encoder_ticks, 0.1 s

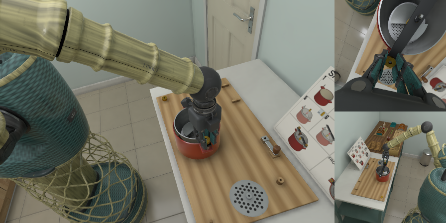R joints 144 8 21 102 -24 -48 84, 738 -101 174, 0 1 -100, 82 58 0, 23. Torso joints 610. Camera 758 -513 747, -21 67 -72, 98 13 -16
3691,2134,2284,3207,1779,1496,3006,23,610

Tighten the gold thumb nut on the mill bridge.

3711,2071,2227,3208,1892,1516,3237,17,610
